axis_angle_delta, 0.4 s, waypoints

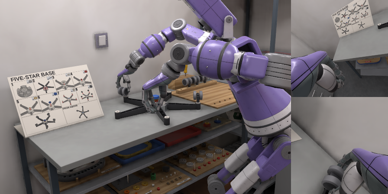R 612 -418 87, 1 -1 -100, 81 -59 1, 60, tips 17 8 124, 24 83 126, 7 82 126, -10 42 59. L 380 338 222, 0 0 -100, -97 24 0, 0, tips 14 -41 123, 22 -50 125, 4 -50 125, -13 -51 122. Base. Camera 317 1386 582, 9 -95 -29, -100 -8 -4

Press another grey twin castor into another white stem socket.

right position: -0.1 0.1 1.1; rotation: 0.00 0.00 -1.00 1.0; gripper: 5.9; thumb: -0.2 0.2 0.0; index: 0.0 0.1 0.0; middle: 0.0 0.1 0.0; ring: 0.0 -0.1 0.6
left position: 0.0 0.0 0.0; thumb: 0.1 -0.2 -0.1; index: 0.0 0.3 -0.1; middle: 0.0 0.1 -0.1; ring: 0.0 0.0 0.0
base: 0.0 0.0 0.0
